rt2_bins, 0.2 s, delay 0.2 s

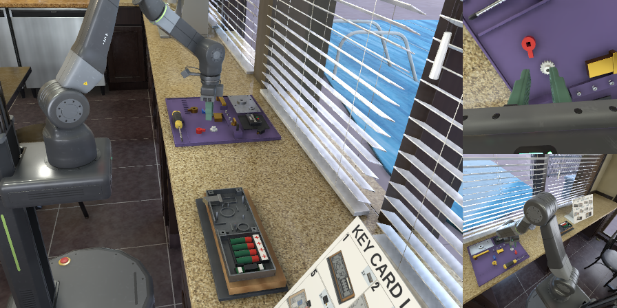R 516 113 945, 0 -1 -100, 33 94 -1, 26. Base. Camera 261 -1140 1544, 23 83 -51, 97 -24 5

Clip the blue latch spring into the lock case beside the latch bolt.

0 134 165 128 126 129 145 194 128 128 128
